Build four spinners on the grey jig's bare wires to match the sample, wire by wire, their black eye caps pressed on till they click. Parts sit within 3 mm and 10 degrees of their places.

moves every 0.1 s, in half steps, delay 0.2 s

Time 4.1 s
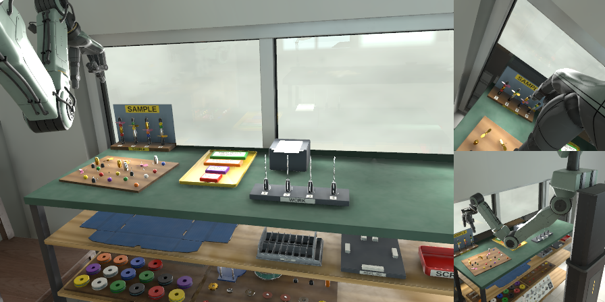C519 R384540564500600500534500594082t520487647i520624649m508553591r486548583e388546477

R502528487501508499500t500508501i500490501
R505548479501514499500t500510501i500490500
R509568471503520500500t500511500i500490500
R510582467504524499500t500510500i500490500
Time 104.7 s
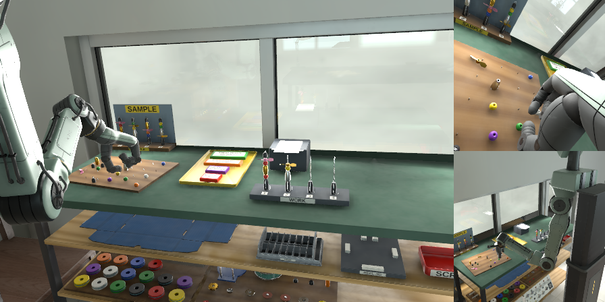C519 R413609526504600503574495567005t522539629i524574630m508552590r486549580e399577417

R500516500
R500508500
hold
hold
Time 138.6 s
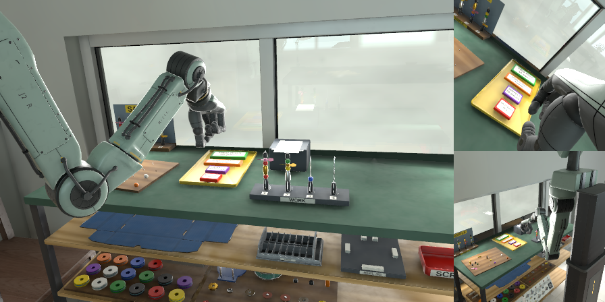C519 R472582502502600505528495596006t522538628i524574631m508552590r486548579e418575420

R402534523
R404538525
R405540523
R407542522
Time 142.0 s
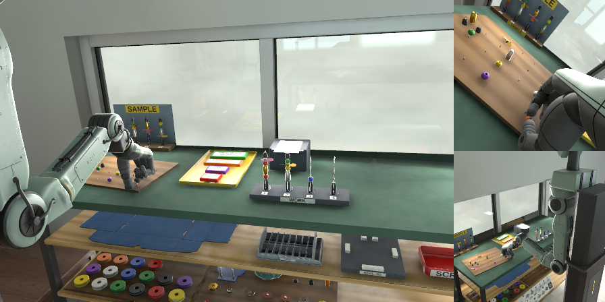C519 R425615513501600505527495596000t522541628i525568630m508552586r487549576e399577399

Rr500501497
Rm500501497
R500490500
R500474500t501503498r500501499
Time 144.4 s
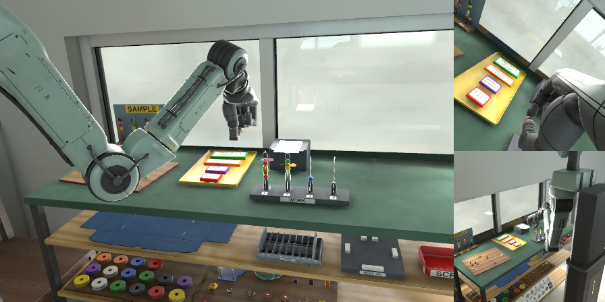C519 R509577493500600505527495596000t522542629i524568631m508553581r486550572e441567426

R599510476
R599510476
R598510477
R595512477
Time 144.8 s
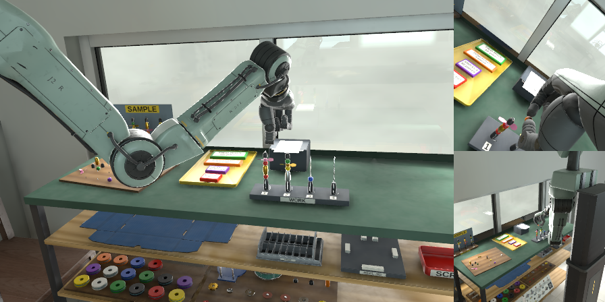C519 R531579487500600505527495596000t522542629i524568631m508553581r486550572e455559425

R577512482
R553510487
R529508493
R510504499
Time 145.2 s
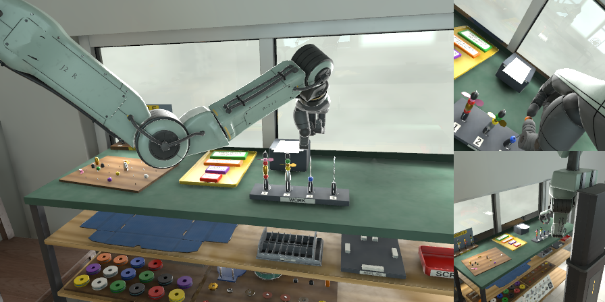C519 R548582483500600505527495596000t522542629i524568631m508553581r486550572e466551425

hold
R499500501500502497500
R500500500
hold
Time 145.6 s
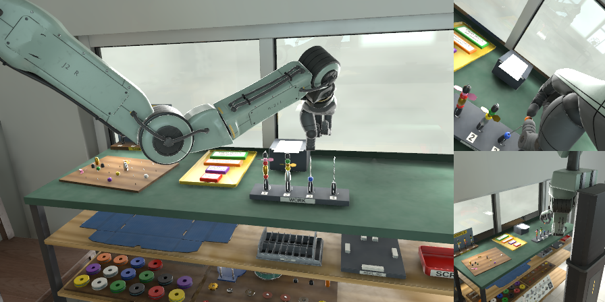C519 R550582482501600505527495596000t522542629i524568631m508553581r486550572e467551425

R500506500
R500516500
R503520500
R501518499
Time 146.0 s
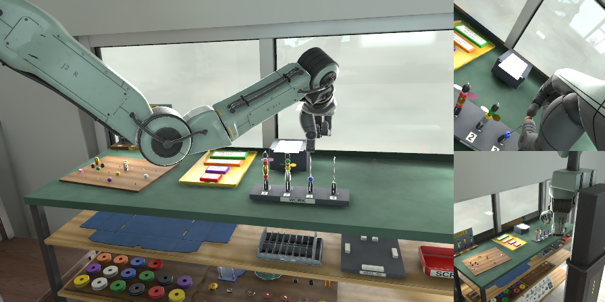C519 R550584482502600505528494596000t522542629i524568631m508553581r486550572e466551425

R500514500
R500512500
R499516501
R497528500
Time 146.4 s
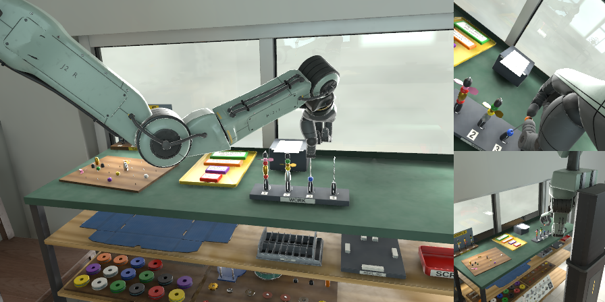C519 R550587482502600505528494596000t522542629i524568631m508553581r486550572e466552424

R499536499
R500538500
R500538500
R500538500
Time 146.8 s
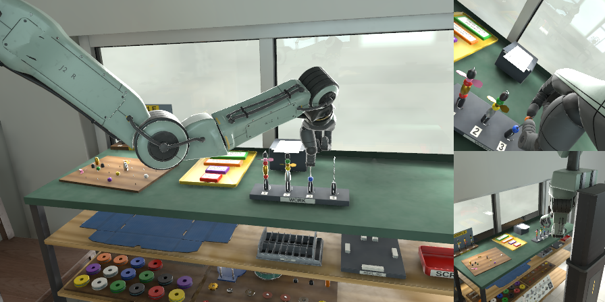C519 R550595482501600505528495596000t522542629i524568631m508553581r486550572e465553424

R500530500
R500514500
R500504500t500501499i501498499
Rt499500500i500499500
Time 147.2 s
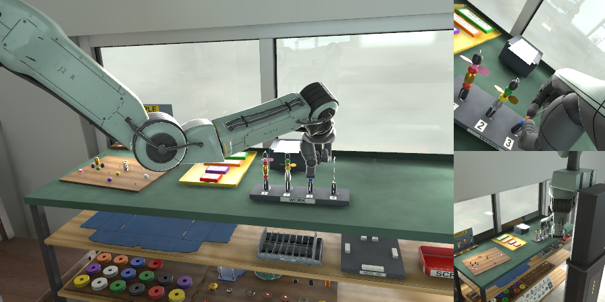C519 R550601482501600505528495596000t522542629i524568631m508553581r486550572e464553424

Rt500499500i500501500
hold
Rt501498500i500502500
Rt500496500i499505500m500500503r500499503
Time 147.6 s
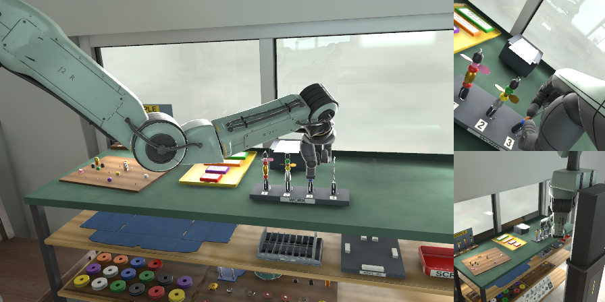C519 R550601482502600505528494596001t522541629i525569631m508553581r486550572e464553424

Rt500497500i499505500m500498505r500498505
Rt499499500r500499506
Rt500501500m500499504r500499505
Rt500501500
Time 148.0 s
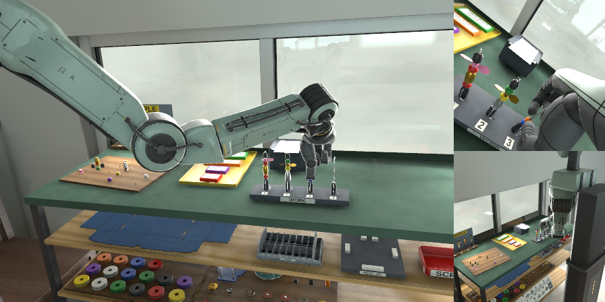C519 R550601482502600505528494596005t522538629i524574631m508551585r487549576e464553424

Rm500500503
Rm500501502
Rm500501502
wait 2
R500482500
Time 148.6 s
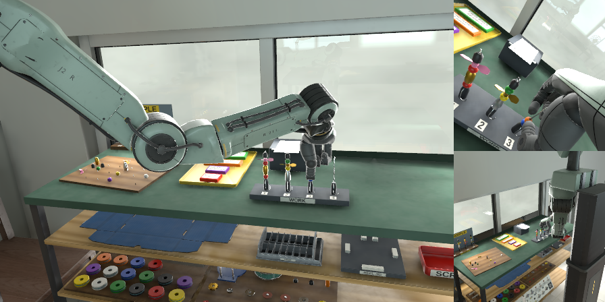C519 R550601482502600505528494596005t522539629i524574631m508552589r487548579e464553424

R500460500
R500438500
R496426501
R481432506
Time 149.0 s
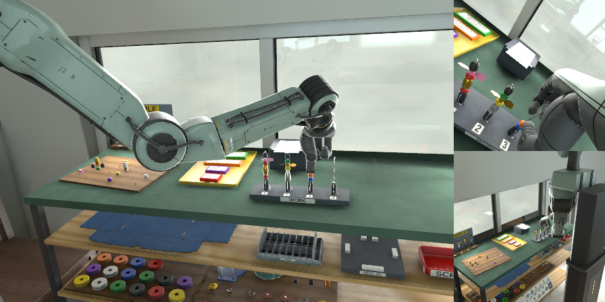C519 R550593482502600505528494596005t522539629i524574631m508552589r487548579e465553424

R462450515500504503500
R435472526500508503500
R412488533500510500500
R400498536500512500500
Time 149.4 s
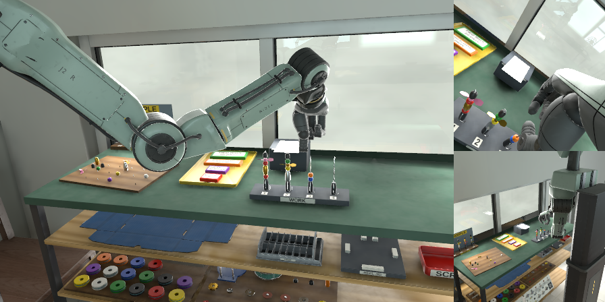C519 R542581486502600506531494595005t522539629i524574631m508552589r487548579e460556425

R399500537499512501500
R400504538500512503500
R402506537500512503500
R402510537499510501500
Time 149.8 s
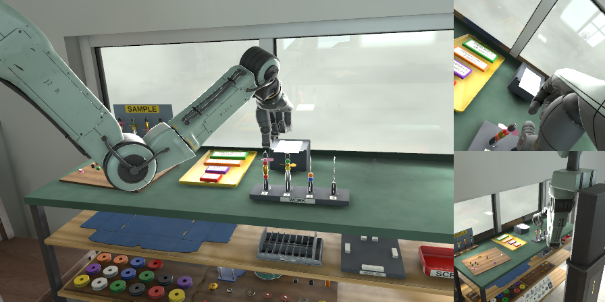C519 R520581494503600505540494591005t522539629i524574631m508552589r487548579e443566426

R402510537500510500500
R402512537501512501500
R403514536500512503500
R403514536499512501500
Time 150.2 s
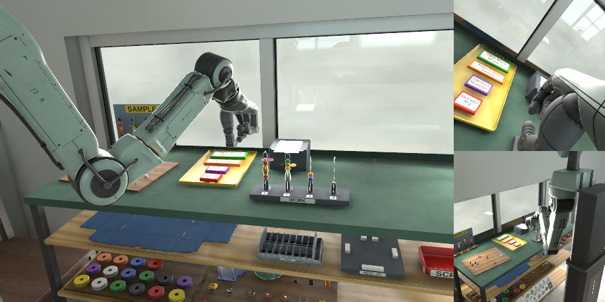C519 R498583502503600505548494587005t522539629i524574631m508552589r487548579e427572425

R403514536500512500500
R402514537501510501500
R402514537501510501500
R403514536500512500500
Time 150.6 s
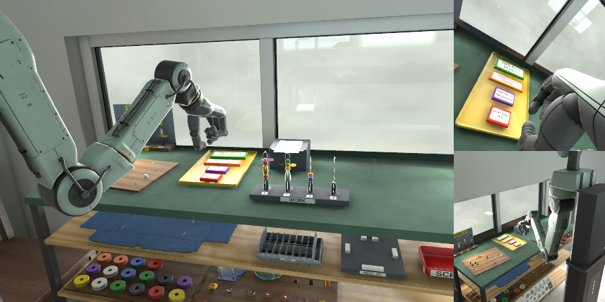C519 R476586510503600505556494582005t522539629i524574631m508552589r487548579e415575422

R403514536500512500500
R402514537500510503500
R402514537500510503500
R403514536500512500500
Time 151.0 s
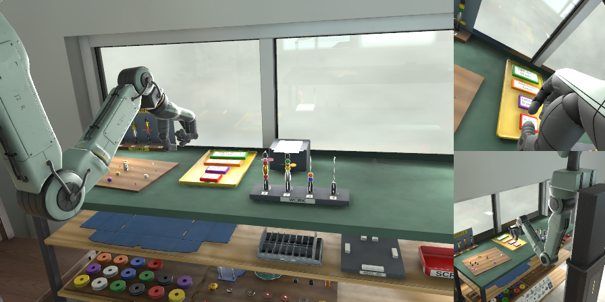C519 R454589518504600504564494577005t522539629i524574631m508552589r487548579e407576421

R403514536500512500500
R402514537501512501500
R402514537500512503500
R403514536500510503500
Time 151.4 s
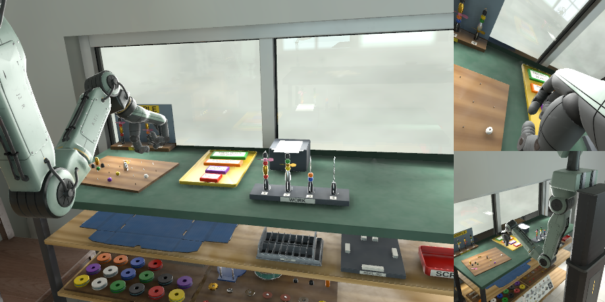C519 R432592526505600504571494570005t522539629i524574631m508552589r487548579e403576423

R403514536499510501500
R402514537499512501500
R405512537501512501500
R403512536501510501500
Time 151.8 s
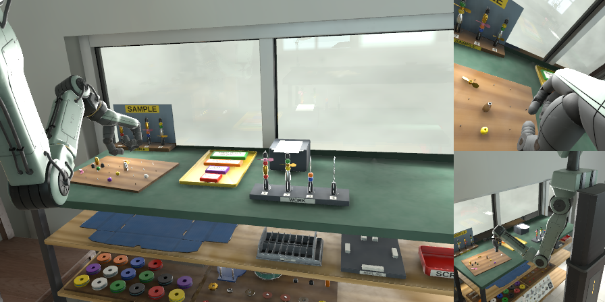C519 R407596536505600503578494562005t522539629i524574631m508552589r487548579e397574432

R403512536499510501500
R403514536499512501500
R403514536501512501500
R407516535501510501500
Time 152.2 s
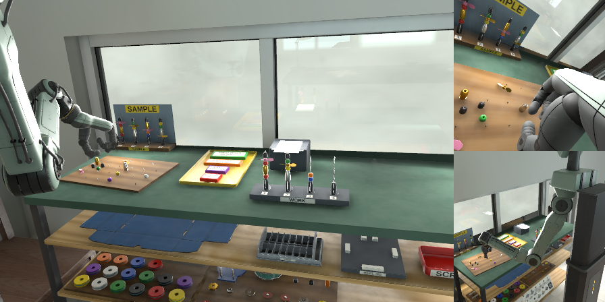C519 R388599543505600503583494555005t522539629i524574631m508552589r487548579e388569443

R418522531499508501500
R446528521
R474530510
R493518501501500501500
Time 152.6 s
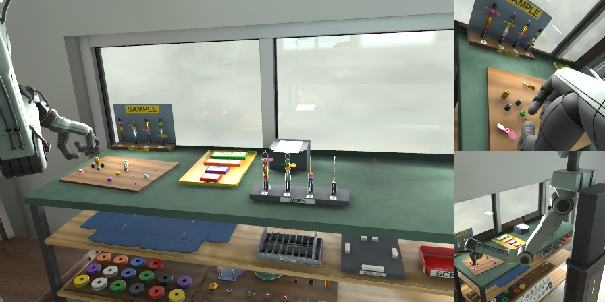C519 R370604549506600502586494550005t522539629i524574631m508552589r487548579e378563452

R500504500
hold
hold
R501522501501500501500
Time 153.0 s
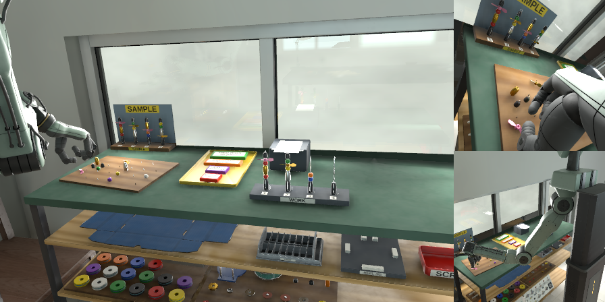C519 R369606550505600503586494550005t522539629i524574631m508552589r487548579e378563452

R500544503
R499542501
R500526500
R500514500
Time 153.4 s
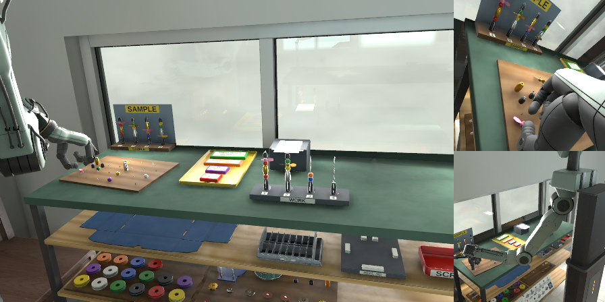C519 R369613550505600503587495550005t522539629i524574631m508552589r487548579e378563452

R500508500
hold
hold
Rt500501500i500498500
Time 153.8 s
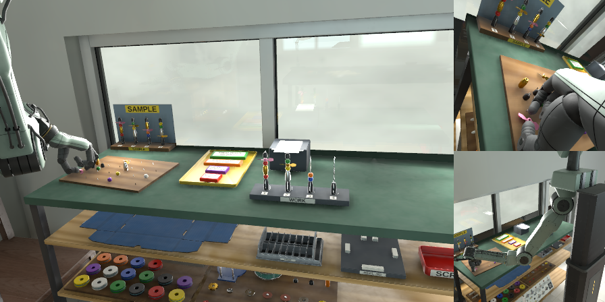C519 R369615550504600503586495550005t522539629i524574631m508552589r487548579e379564452

Rt500504500i501495500
Rt500504500i501495500
Rt500504500i501494500
Rt500503500i500495500
Rt500503500i500495500
Rt500503500i501495500
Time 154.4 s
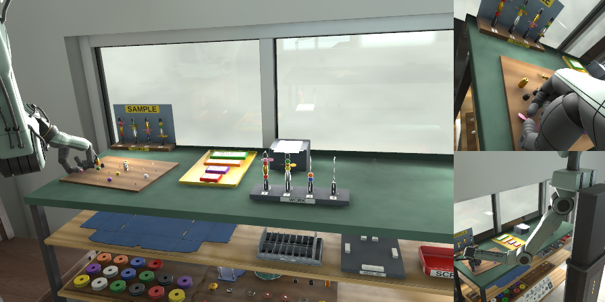C519 R369615550504600503586495550000t522544629i525567631m508552589r487548579e379564451

Rt500500499i500498499
Rt501502498i501497497m500500497r500501498
Rm500500496r500500496
Rt501504498i501496498
